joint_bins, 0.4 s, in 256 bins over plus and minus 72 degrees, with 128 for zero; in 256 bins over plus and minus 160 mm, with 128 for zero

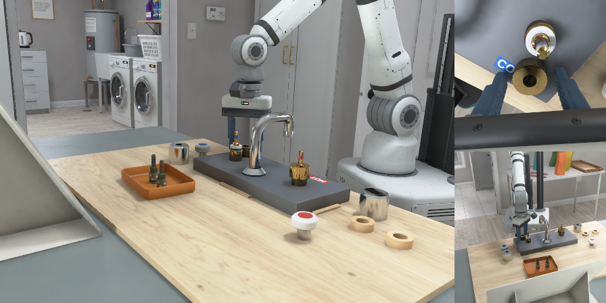R joints -10 16 115 0 50 -54, 501 79 866, -1 0 -100, 90 -44 -1, 56. Torso joints 359. Camera 765 1055 1117, -21 -94 -26, -98 21 3

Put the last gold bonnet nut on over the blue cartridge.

128 129 129 128 127 128 38 128
